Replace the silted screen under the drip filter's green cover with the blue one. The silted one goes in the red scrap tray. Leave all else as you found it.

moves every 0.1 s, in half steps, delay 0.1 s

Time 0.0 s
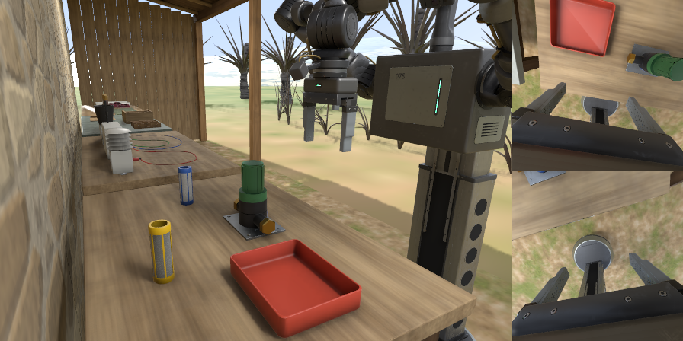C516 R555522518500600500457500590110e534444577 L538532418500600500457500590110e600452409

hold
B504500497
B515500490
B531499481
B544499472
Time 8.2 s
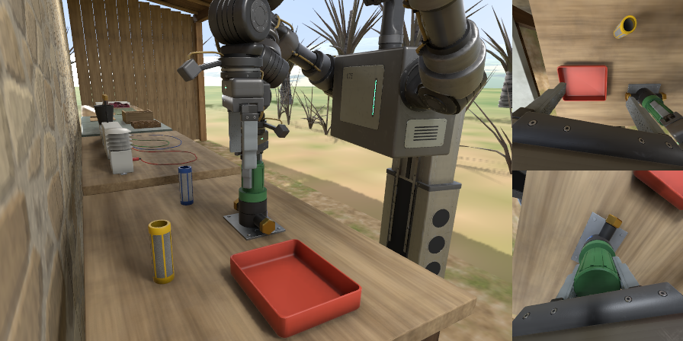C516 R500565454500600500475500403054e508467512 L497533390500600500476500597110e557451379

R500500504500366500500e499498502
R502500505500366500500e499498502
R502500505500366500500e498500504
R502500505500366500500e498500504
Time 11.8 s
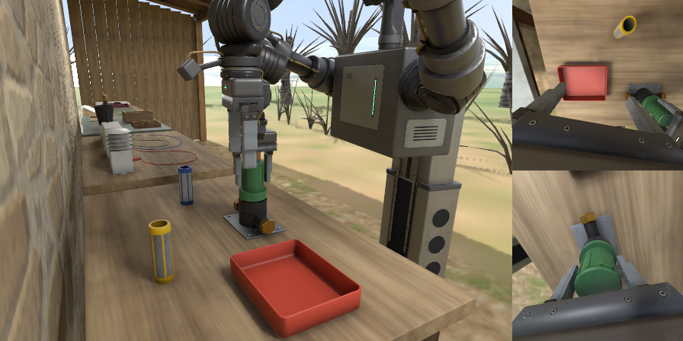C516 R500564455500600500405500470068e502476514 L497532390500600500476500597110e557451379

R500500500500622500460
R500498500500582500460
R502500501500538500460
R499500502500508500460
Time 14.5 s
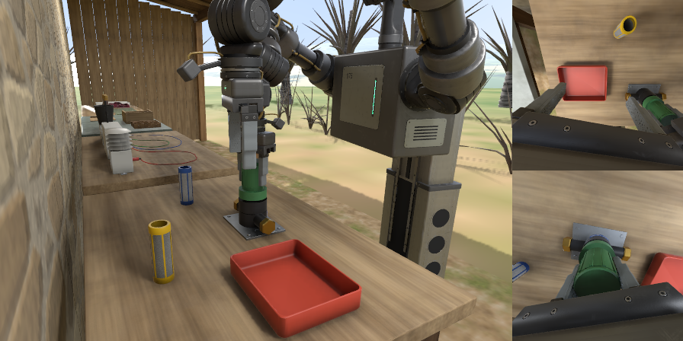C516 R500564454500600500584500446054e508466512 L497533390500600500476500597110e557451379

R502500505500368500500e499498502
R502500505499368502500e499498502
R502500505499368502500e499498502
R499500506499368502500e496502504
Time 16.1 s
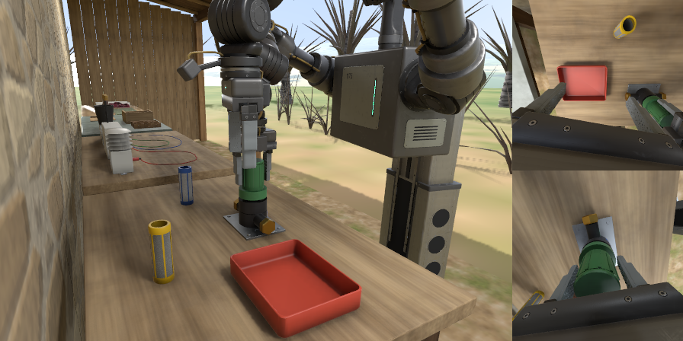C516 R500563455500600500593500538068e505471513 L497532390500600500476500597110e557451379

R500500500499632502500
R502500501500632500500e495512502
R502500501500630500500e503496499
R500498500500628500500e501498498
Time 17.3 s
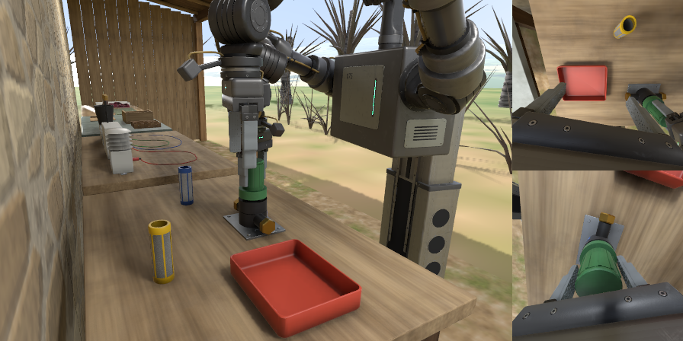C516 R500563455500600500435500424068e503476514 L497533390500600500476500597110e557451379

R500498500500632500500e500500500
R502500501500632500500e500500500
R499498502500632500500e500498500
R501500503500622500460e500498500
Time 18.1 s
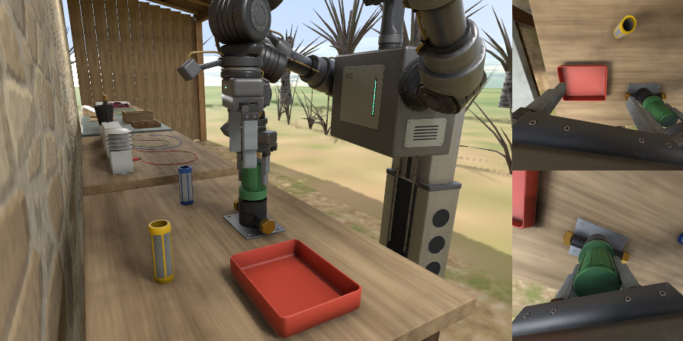C516 R501563455500600500412500548055e503476514 L497532390500600500476500597110e557451379

R500500500500500500490
R500500500500500500490
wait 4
R500500500500450500500
R500500500500400500500e513474497
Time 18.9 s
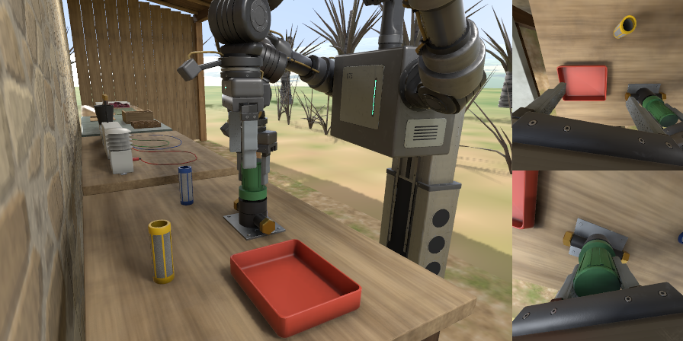C516 R501563455500600500412500547054e502476514 L497532390500600500476500597110e557451379

R500500500500370500500
R500500500500368500500
R500500500500370500500e521466495
R502500501500370500500
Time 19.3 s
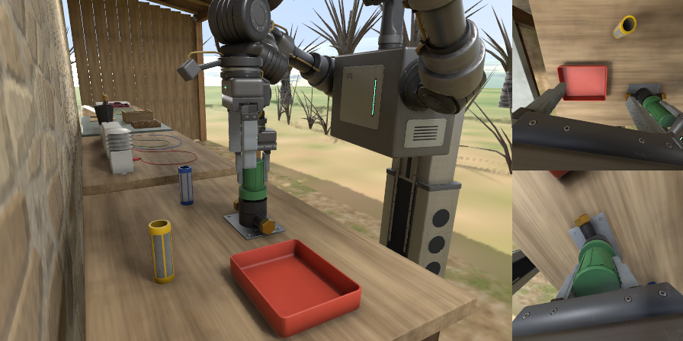C516 R500563455500600500406500465054e505471513 L497532390500600500476500597110e557451379

R502500501500370500500e516476495
R504500502500368500500e509486496
R504500502500368500500e506492496
R505500503500368500500e503496499
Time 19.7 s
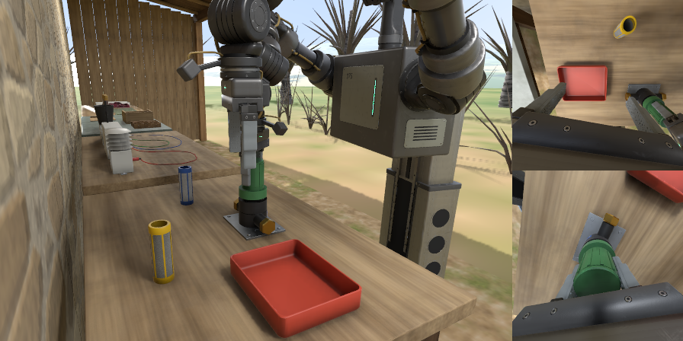C516 R500563454500600500468500405054e508466512 L497533390500600500476500597110e557451379

R505500503500370500500e497504501
R504500504500370500500e497502501
R504500504500370500500e500500500
R504500506500368500500e500500500
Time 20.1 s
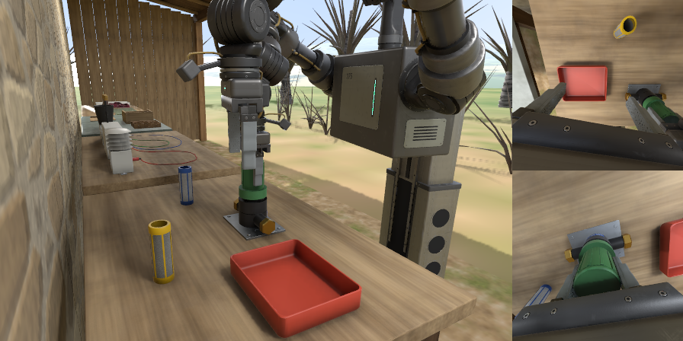C516 R500563454500600500553500415054e509465512 L496533390500600500476500597110e557451379

R504500506500368500500e496502503
R504500506500368500500e499500502
R503500508500370500500e498498504
R501500507500370500500e496502503
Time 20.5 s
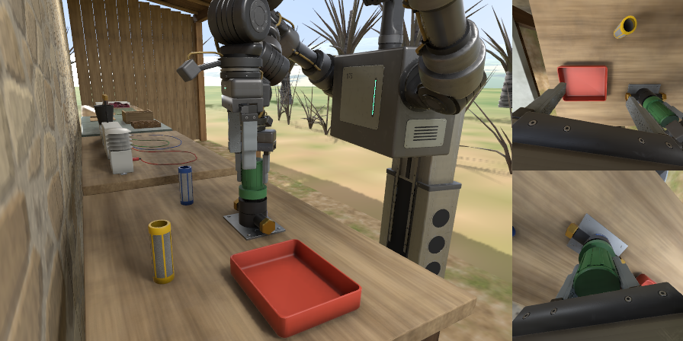C516 R500563454500600500599500488054e509465511 L497533390500600500476500597110e557451379

R501500507500370500500e496502504
R501500507500370500500e498498504
R498500508500370500500e498498504
R498500508500376500514e495502506
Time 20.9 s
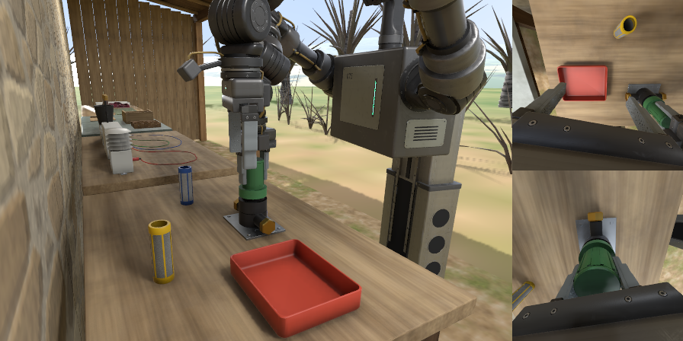C516 R501563454500600500572500569054e509465511 L497533390500600500476500597110e557451379

R497500505500420500500e495504506
R498500504500466500500
hold
R501500498500508500500
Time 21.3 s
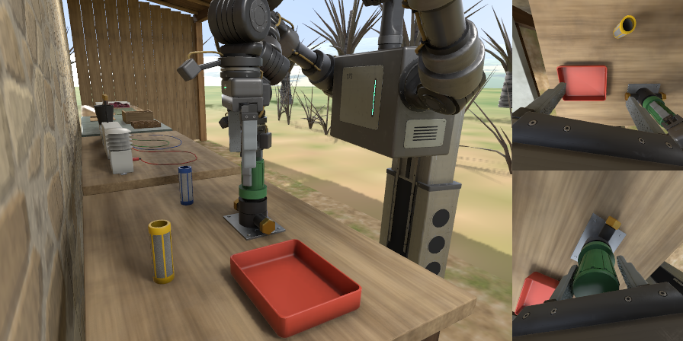C516 R500563455500600500532500595068e509465512 L497532391500600500476500597110e557452379

R501498498500550500500
R500498500499596502500
R499500502500624500500
R499500502500630500500
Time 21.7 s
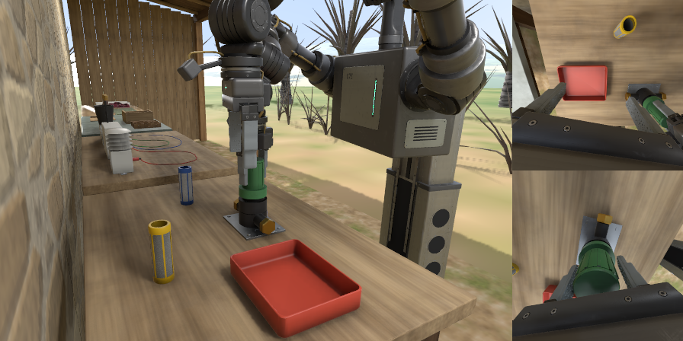C516 R501562455500600500568500574068e507467512 L497532390500600500476500597110e557451379

R499500502500630500500
R500500500499632502500
R500500500500632500500e487524503
R502500501500630500500e496512500
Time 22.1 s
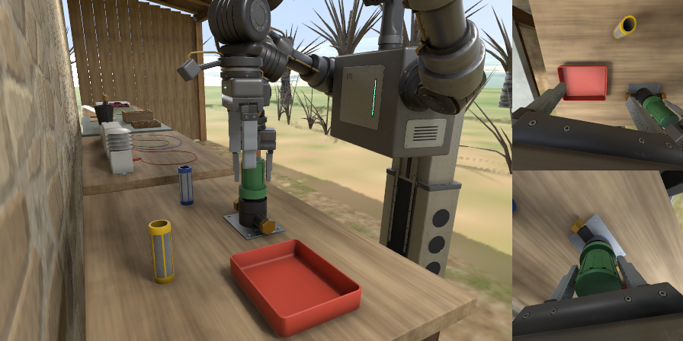C516 R500563455500600500600500494068e503474514 L497532390500600500476500597110e557451379

R502500501500630500500e501500498
R502500501500630500500e503496499
R500500500500630500500e500500500 L500498500
R500500500500630500500e500500500
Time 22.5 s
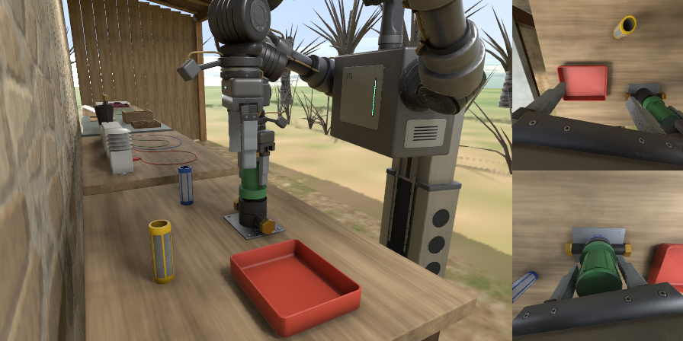C516 R500562455500600500558500418068e503475514 L497532390500600500476500597110e557451379

R500500500500630500500e500500500
R500500500500630500500e500500500
R502500501500630500500e500498500
R500500500500630500500e500500500
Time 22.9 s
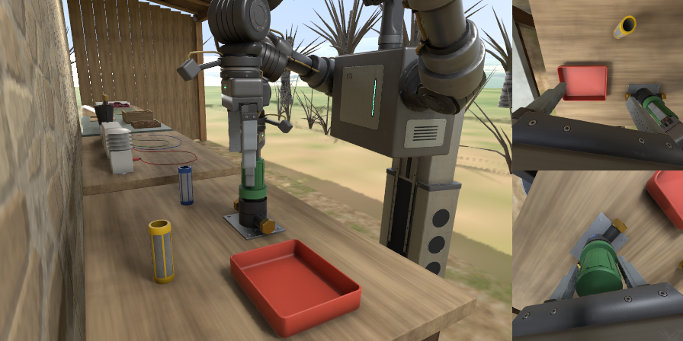C516 R500563455500600500474500403068e503475514 L497532390500600500476500597110e557451379

R500500500500632500500e500502500
R500500500500632500500e500502500
R500498500500632500500e500498500
R500498500500630500500e500500500
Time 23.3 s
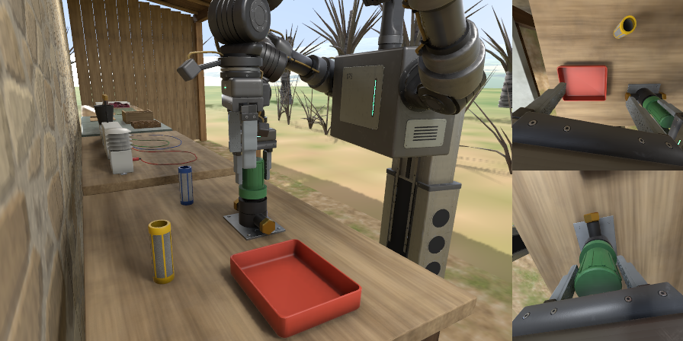C516 R500563455500600500408500460068e503475514 L497532390500600500476500597110e557451379

R502500501500630500500e500500500
R502500501500624500460e497506501
R499500502500582500460
R499500502500536500460
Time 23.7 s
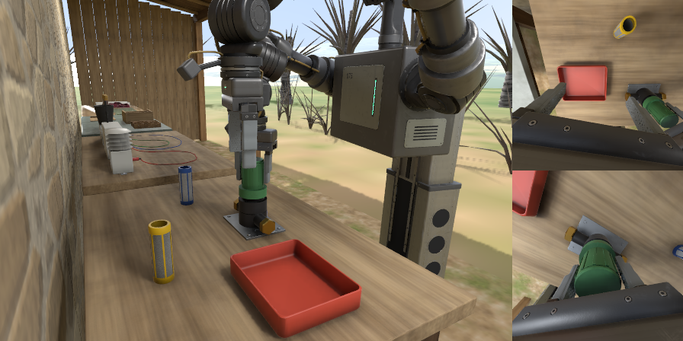C516 R501562455500600500409500541056e503475514 L497532390500600500476500597110e557451379

R500500500500508500490
R500500500500500500490
R500500500500500500490
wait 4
R500500500500450500500
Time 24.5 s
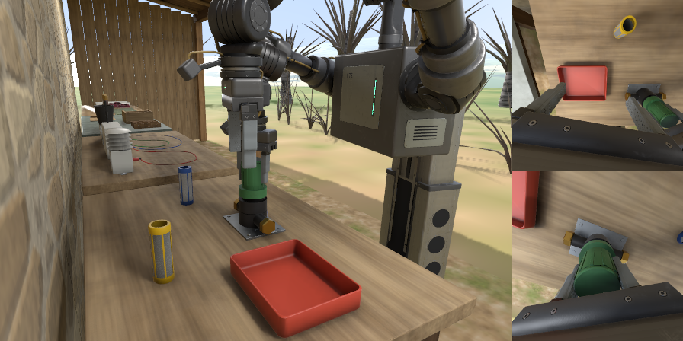C516 R501562455500600500412500548054e502476514 L497532390500600500476500597110e557451379

R500500500500402500500e512472499
R500500500500372500500
R500500500500370500500
R502500501500368500500e521466495
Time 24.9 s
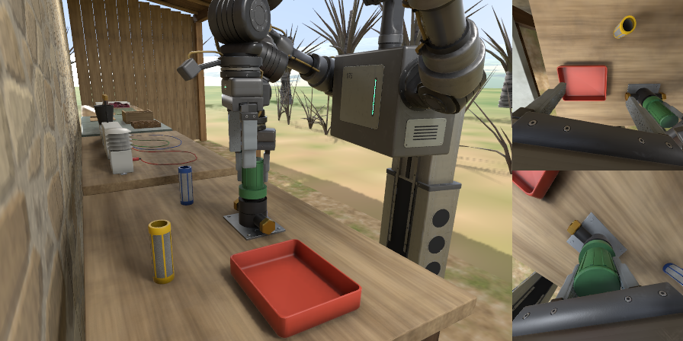C516 R500562455500600500400500498054e504472513 L497532390500600500476500597110e557451379

R502500501500370500500
R502500501500368500500
R504500502500370500500e513480495
R504500502500368500500e506492496
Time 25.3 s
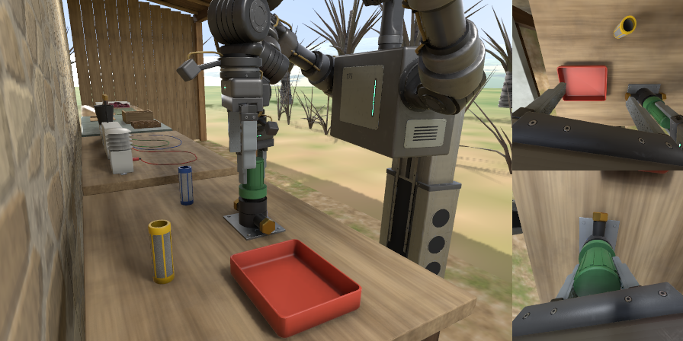C516 R500562455500600500438500421054e508466512 L497533390500600500476500597110e557451379

R504500502500368500500e500500500
R505500503500368500500e500500500
R504500504500370500500e500500500
R504500504502370501500e500500500
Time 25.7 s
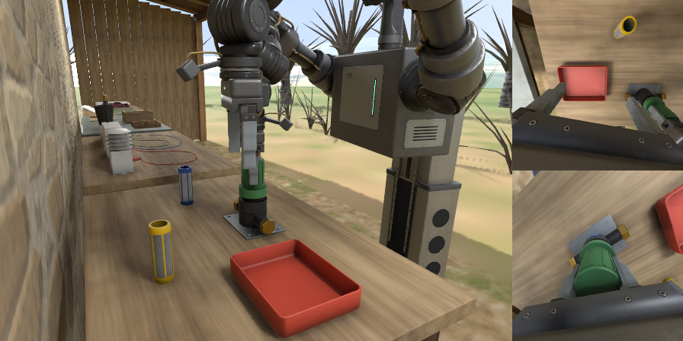C516 R500562454500600500523500403054e509465512 L496533390500600500476500597110e557451379

R504500506502370501500e497502501
R504500506500370500500e500498500
R504500506500370500500e502498501
R503500508500368500500e499500502
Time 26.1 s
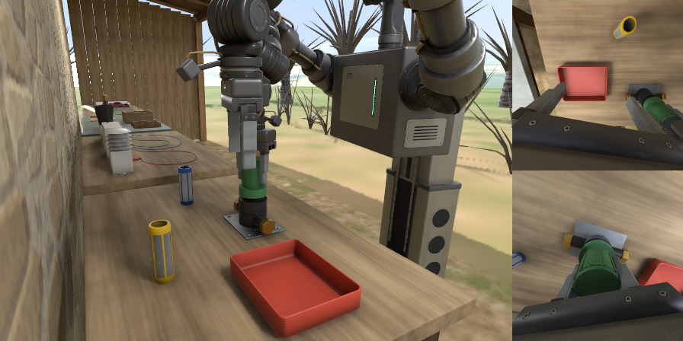C516 R500562454500600500590500456054e509465512 L496533390500600500476500597110e557451379

R501500507500368500500e496502503
R501500507499370502500e499498502
R501500507499370502500e498498504
R499500506500370500500e496502504
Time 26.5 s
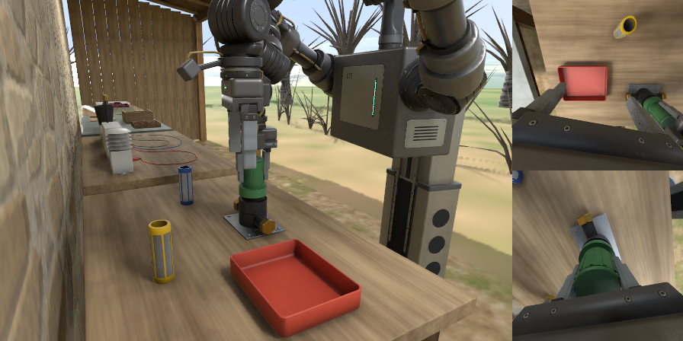C516 R501562454500600500591500543054e509464512 L497533390500600500476500597110e557451379

R499498506500378500500e496500504
R497494505500418500500
R497490505500464500500e495500506
R498490504
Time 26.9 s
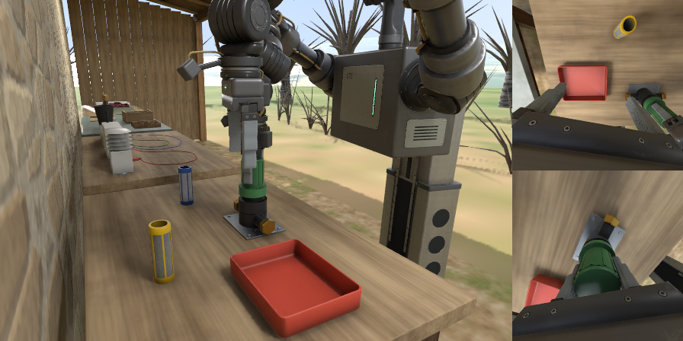C516 R501561454500600500535500594054e509464512 L497532390500600500476500597110e557451379

hold
hold
hold
R500488500499488502500
